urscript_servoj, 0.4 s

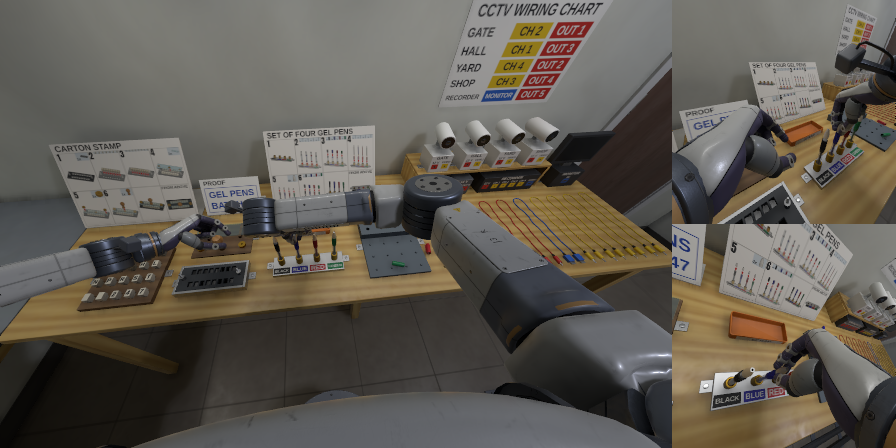R joints 77 2 -95 87 44 -100 115, 541 63 138, 1 1 -100, 86 -51 0, 3, tips 14 36 124, 24 54 125, 6 55 126, -10 43 56, -22 42 51. L joints 93 71 -127 100 22 23 99, 533 249 175, 3 -73 -68, -92 24 -30, 10, tips 15 -29 124, 15 -64 125, 7 -44 74, -10 -40 66, -21 -39 60. Torso joints 728. Base. Head -7 49. Camera 127 -9 657, 66 -8 -75, -12 -99 0
servoj([1.3434, 0.0300, -1.6546, 1.5108, 0.7656, -1.7486, 2.0149]) # right
rq_move(247) # right
set_thumb([0.014, 0.036, 0.124]) # right
set_index([0.024, 0.054, 0.125]) # right
set_middle([0.006, 0.055, 0.126]) # right
set_ring([-0.010, 0.043, 0.056]) # right
set_little([-0.022, 0.042, 0.051]) # right
servoj([1.6299, 1.2387, -2.2160, 1.7383, 0.3757, 0.3989, 1.7270]) # left
rq_move(228) # left
set_thumb([0.015, -0.029, 0.124]) # left
set_index([0.015, -0.064, 0.125]) # left
set_middle([0.007, -0.044, 0.074]) # left
set_ring([-0.010, -0.040, 0.066]) # left
set_little([-0.021, -0.039, 0.060]) # left
set_torso([0.728])
set_base([0.000, 0.000, 0.0000])
set_head([-0.1196, 0.8491])

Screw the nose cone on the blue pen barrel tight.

servoj([1.3253, -0.0636, -1.6208, 1.3547, 0.8326, -1.8934, 2.2047]) # right
rq_move(255) # right
set_thumb([0.016, 0.048, 0.121]) # right
set_index([0.022, 0.049, 0.124]) # right
set_middle([0.006, 0.051, 0.124]) # right
set_little([-0.021, 0.041, 0.052]) # right
servoj([1.6358, 1.2392, -2.2188, 1.7407, 0.3730, 0.3972, 1.7320]) # left
set_middle([0.006, -0.044, 0.073]) # left
set_torso([0.727])
set_base([0.000, 0.000, -0.0002])
